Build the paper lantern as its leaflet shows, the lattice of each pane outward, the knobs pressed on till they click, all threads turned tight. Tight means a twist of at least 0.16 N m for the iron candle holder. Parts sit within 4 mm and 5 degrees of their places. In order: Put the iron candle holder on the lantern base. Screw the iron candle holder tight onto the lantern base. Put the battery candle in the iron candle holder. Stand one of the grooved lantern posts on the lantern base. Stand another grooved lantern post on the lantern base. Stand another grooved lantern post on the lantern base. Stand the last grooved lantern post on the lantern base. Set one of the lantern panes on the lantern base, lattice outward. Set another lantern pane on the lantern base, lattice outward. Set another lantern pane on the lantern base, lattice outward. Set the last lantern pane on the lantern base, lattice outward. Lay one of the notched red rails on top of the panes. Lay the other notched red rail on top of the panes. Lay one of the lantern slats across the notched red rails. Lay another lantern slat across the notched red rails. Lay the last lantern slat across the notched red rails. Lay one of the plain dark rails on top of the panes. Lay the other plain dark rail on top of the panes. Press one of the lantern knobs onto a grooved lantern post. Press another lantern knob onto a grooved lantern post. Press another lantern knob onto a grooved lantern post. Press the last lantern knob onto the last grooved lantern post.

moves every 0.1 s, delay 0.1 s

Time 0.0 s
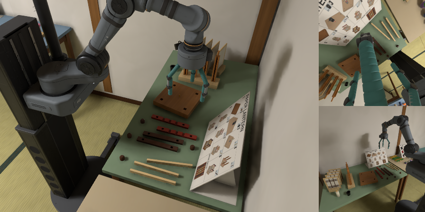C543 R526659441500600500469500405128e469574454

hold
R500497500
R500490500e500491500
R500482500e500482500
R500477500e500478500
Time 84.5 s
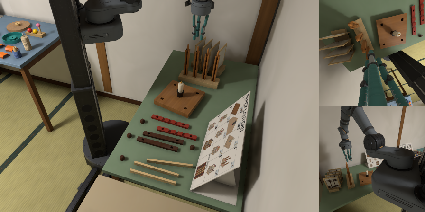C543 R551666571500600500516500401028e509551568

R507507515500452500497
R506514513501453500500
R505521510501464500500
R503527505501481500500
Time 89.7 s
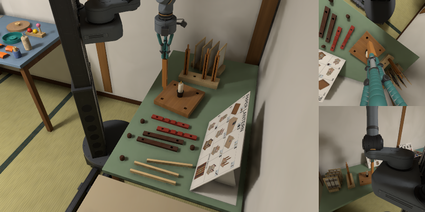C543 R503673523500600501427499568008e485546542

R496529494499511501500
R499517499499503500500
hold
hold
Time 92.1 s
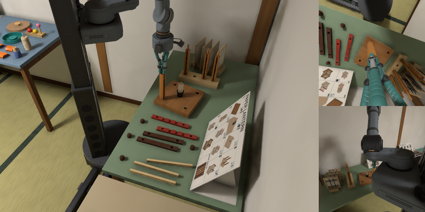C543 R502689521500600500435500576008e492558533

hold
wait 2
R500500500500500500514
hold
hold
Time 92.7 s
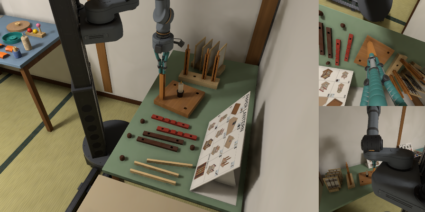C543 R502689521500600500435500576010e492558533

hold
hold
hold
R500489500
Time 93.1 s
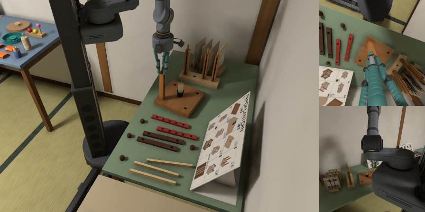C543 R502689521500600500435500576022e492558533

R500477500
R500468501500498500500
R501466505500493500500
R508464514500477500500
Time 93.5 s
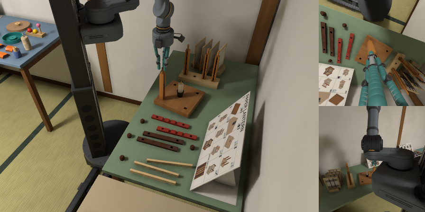C543 R502679521500600500433500575022e486549541

R514464523500462501500
R517468529500454501500
R518474532500451500500
R519481533501450500500
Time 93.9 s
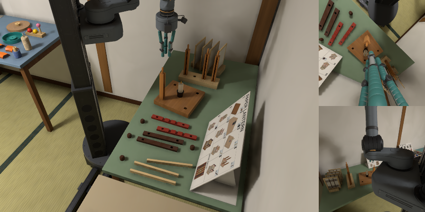C543 R508665531500600499404501528022e481542556

R521485535501450501500
R523489537501450501500
R524492538501451500503
R525495539501451499500
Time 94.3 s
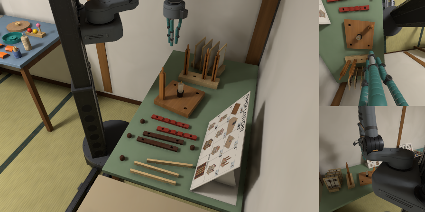C543 R517658546500600499410499456022e482540565

R525498539501451500500
R524501537501451500500
R523504535501451500500
R521507533501451499500
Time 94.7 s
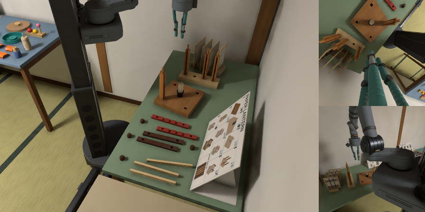C543 R527658562500600499463499407025e487542571

R519511531501451499500
R517514528501451500500
R517518525501451500500
R516524523501453500500
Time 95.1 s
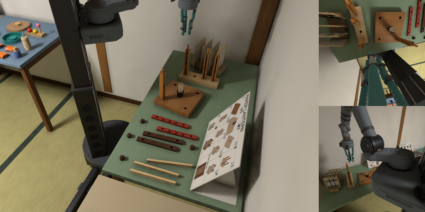C543 R535663575500600499534499406025e496546575

R513529522501457500500
R509531515501472499500
R504529506501488499500
R501518500
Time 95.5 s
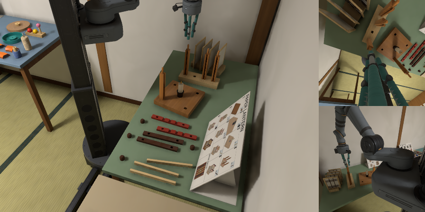C543 R540675582499600499577500436025e507554579

hold
hold
hold
R500508500
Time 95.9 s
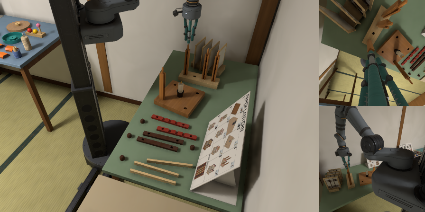C543 R540678582500600500577500436025e507555579

R500517500
R500522501
R500522501
R500520500
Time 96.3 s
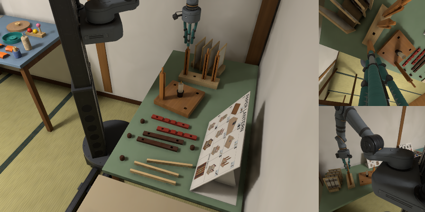C543 R540685582500600500577500436025e513560579

R500517499
R501510500
hold
hold
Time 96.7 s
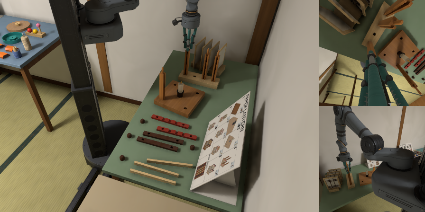C543 R540691582500600500577500436025e515563580

R499499500500499500475
hold
hold
hold
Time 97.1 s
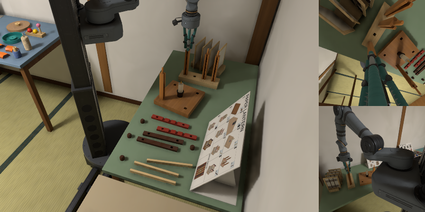C543 R540691582500600500577500437015e515563580

hold
hold
hold
hold
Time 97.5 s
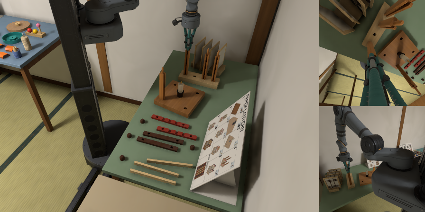C543 R540691582500600500577500437008e515563580

hold
hold
R500490500
R500479500
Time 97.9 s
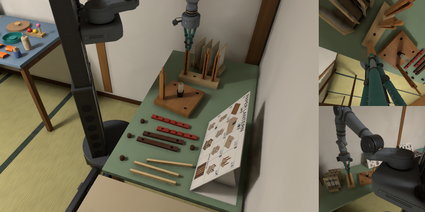C543 R540691582500600500577500437008e514562579

R500472498500501500500
R500469493500505500500
R501470477500515500500
R503473460500526500500
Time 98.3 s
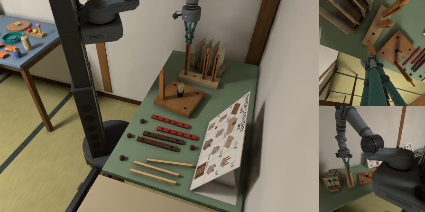C543 R540678580501600500574500433008e507553576

R504479447501533500500
R504485441501536501500
R504490440500536501500
R504492441499535500500
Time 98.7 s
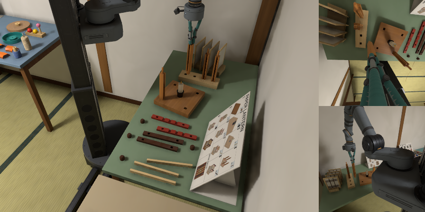C543 R542670557500600501533501406008e504550560

R502495442499534500500
R500497443499533500500
R497499448499530500500
R495501453499527500500
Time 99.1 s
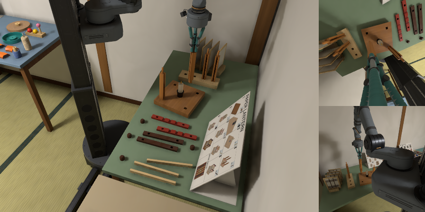C543 R542668533500600501483501401008e504551546

R490504452499529500500
R486507447499533500500
R485515448500533499500
R486523454500529500500e501518470
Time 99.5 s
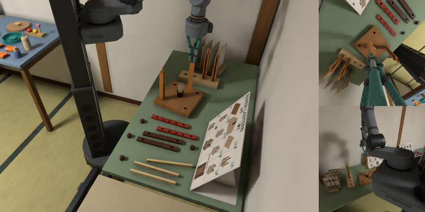C543 R537670511500600500441500419008e503554532

R491526473499517500500e505519480
R497524491498506500500
R500515500
hold
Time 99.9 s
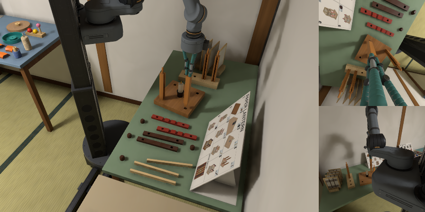C543 R534681501500600500425500434008e506561526

hold
R500500500
hold
R500502501500502500500
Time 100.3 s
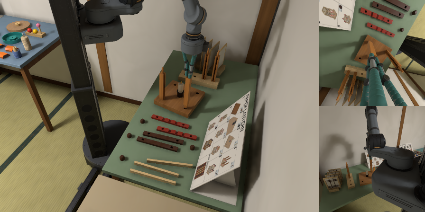C543 R534681501500600499425500434008e506561526

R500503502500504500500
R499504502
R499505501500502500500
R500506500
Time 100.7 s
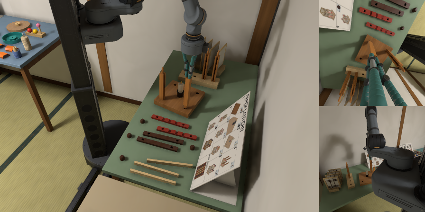C543 R534683502500600499423500437008e506562526

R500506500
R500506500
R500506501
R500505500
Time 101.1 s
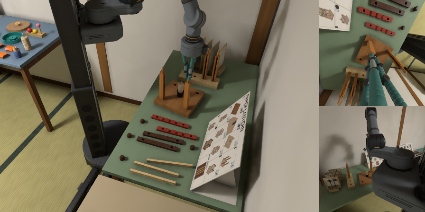C543 R534685502500600499422500437008e507564525

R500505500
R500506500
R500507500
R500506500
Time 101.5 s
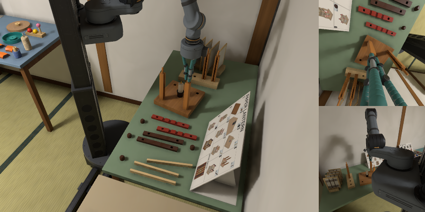C543 R534688502500600500422500437008e508565524

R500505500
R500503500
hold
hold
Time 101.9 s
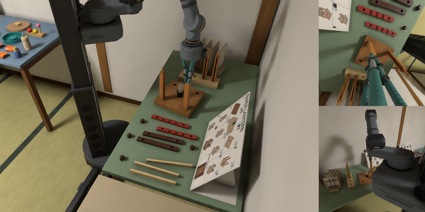C543 R534690502500600499422500437008e509566524

R500500500500500500514
hold
hold
hold
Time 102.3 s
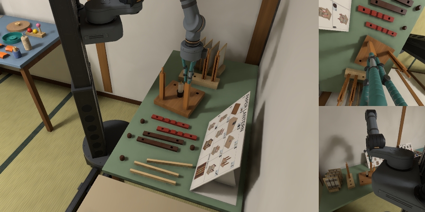C543 R534690502500600499422500437020e509566524

hold
hold
R500489501
R500478501
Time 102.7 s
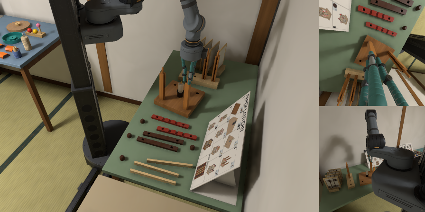C543 R534688502500600499422500437022e508565524

R500471502
R502469506
R510470520501502500500
R518474537501503500500
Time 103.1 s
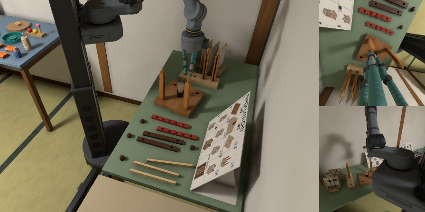C543 R536675506501600500421500438022e504557530

R525479549500503500500
R527485554500504501503
R527489555500504501500
R527493555500503500500
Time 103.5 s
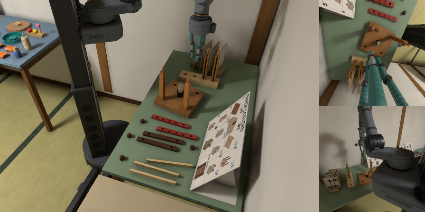C543 R547668528500600499418500442025e506555547

R527496556501504500500
R527499556501504500500
R528502556501504500500
R527504555501504499500
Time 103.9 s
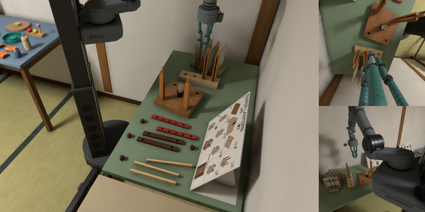C543 R559667552499600500415499447025e512558561

R525511552500504499500
R522518547500503499500
R515523529501502499500
R507524511
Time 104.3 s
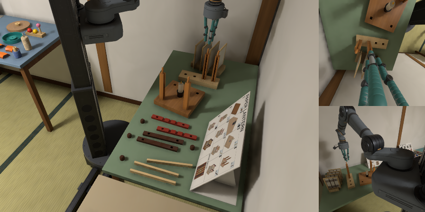C543 R567674571499600499413499452025e519567572

R502516499
hold
hold
hold
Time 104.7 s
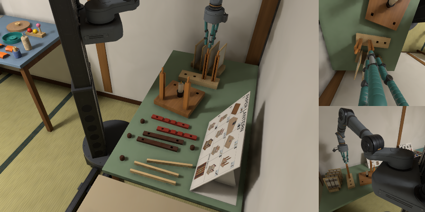C543 R568678571500600500412500452025e520569572

R500501500500491500500
R500502500500482500500
R500502500500476500500
R500502500500474500500
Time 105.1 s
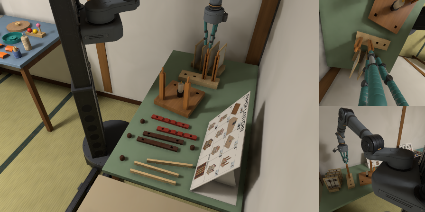C543 R568679571500600500425500434025e520569571

R500502500500472500500
R500503500500472500500
R500503500500473500500
R500502500500473500500
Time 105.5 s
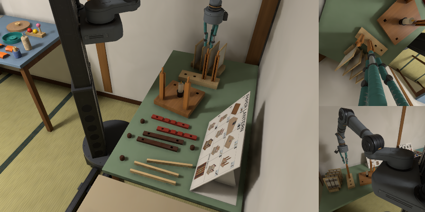C543 R568680571500600500458500409025e521569571

R500502500500473500500
R499502500500473500500
R499502500500473500500
R500504500500475500500
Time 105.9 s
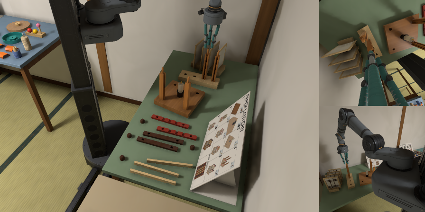C543 R568681571500600500498500400025e522568570

R500511500500483500500
R500519500500491500500
R500523501500496500500
R501522500500499500475
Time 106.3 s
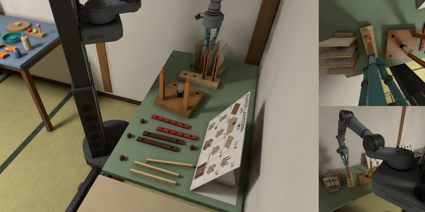C543 R567688571500600500516500401025e525572570

R500514500
hold
hold
R500499500
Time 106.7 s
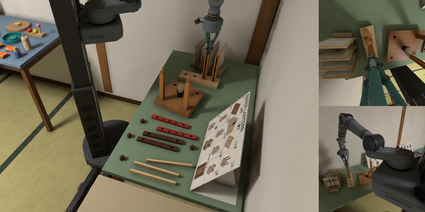C543 R567691571500600500516500401009e526575570

hold
hold
hold
hold
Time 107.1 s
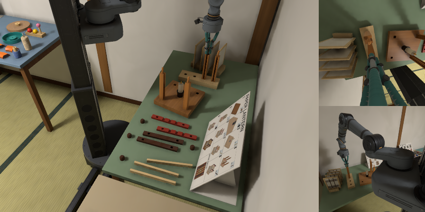C543 R568691571500600500515500401008e526575570

hold
R500489500
R500477500
R497468499500498500500
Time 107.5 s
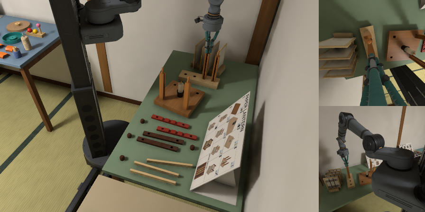C543 R568686571500600500516500401008e524572570

R492465497500493500500
R477464491500479500500
R461467485500465501500
R449473480500456501500
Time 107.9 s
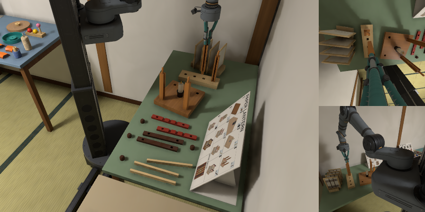C543 R559671568502600500544499410008e514557567

R444482478500452502500
R442494477499451502500
R443506478499452502500
R447519479500455502500
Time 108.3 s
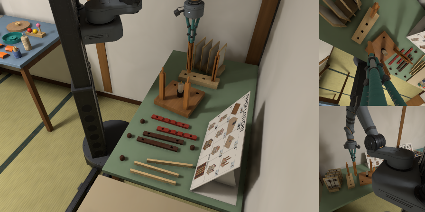C543 R535668558502600500592498460008e499545560

R454529481500459502500
R472532488500474502500
R490528496
R498517500499498501500
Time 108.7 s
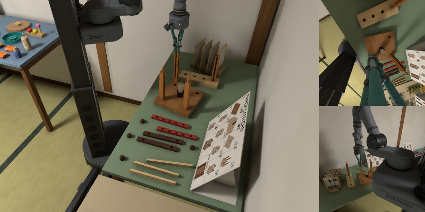C543 R522680553500600501600500499008e506549554

hold
hold
hold
hold
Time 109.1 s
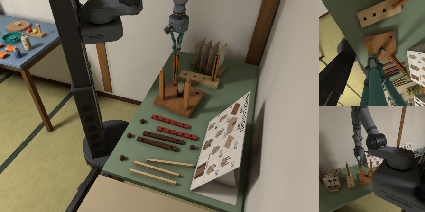C543 R521681553500600500600500499008e507550555

hold
R501502500
R500503499
R501505499
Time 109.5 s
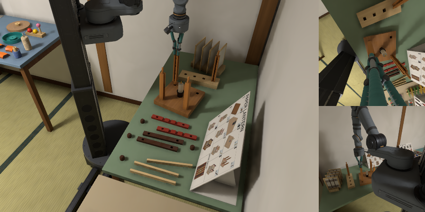C543 R522682553500600500600500499008e508550554

R501505500
R500506500e504505503
R500505500e503505503
R500505500e503505502
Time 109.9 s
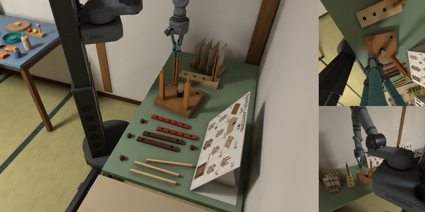C543 R522684553500600500600500499008e510553555

R500505500e503505501
R500506500e504505501
R500506500e505505500
R500505500e505505499
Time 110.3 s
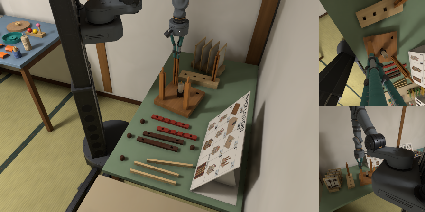C543 R522687553500600500600500499008e511555555

R500505500e503505500
R500505500e502505501
R500505500
R500504500
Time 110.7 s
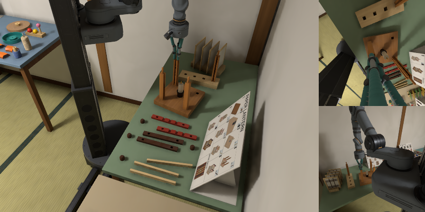C543 R522689553500600500600500499008e513557555

hold
R500500500
hold
hold
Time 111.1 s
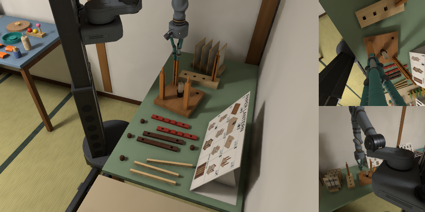C543 R522689553500600500600500499008e513557555

hold
hold
hold
R500500499500500500514
hold
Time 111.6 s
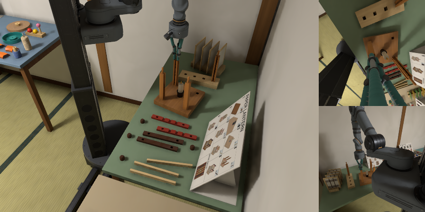C543 R522689553500600500600500499009e513557554

hold
hold
hold
hold
